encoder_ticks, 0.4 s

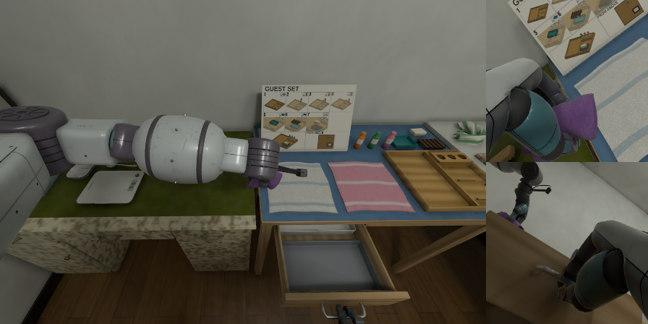R joints -6 50 -47 101 -123 -89 143, 290 -296 673, 97 1 -23, 23 -1 97, 0, tips 21 51 152, 29 64 154, 6 62 153. L joints 107 27 -98 119 35 -83 93, 638 -72 883, 5 -1 -100, -99 10 -5, 26, tips 21 -34 154, 30 -81 155, 6 -80 154. Torso joints 441. Base. Head 0 46. Camera 216 0 1398, 70 0 -72, 0 -100 0
1979,2620,1512,3198,648,1032,3679,0,21,51,152,29,64,154,6,62,153,3261,2360,931,3405,2451,1098,3102,26,21,-34,154,30,-81,155,6,-80,154,441,0,0,2048,2047,2569

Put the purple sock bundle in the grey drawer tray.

1978,2621,1512,3199,647,1032,3678,0,23,66,147,29,53,150,6,60,151,3246,2258,924,3434,2441,1030,3147,23,21,-36,153,30,-79,154,6,-79,154,441,0,0,2048,2047,2569
